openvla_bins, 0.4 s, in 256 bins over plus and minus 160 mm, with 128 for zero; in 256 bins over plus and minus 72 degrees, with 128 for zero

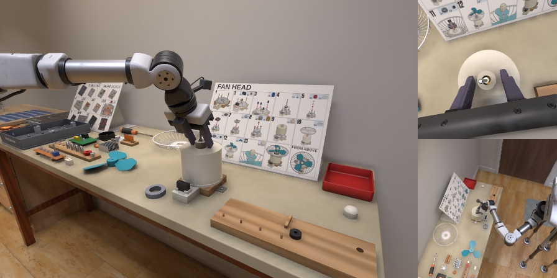R -22 7 626, 29 67 68, 84 15 -51, 46. Base. Camera 1140, -3 -95 -32

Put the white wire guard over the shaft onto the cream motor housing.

113 115 107 128 127 128 107 128 128 128
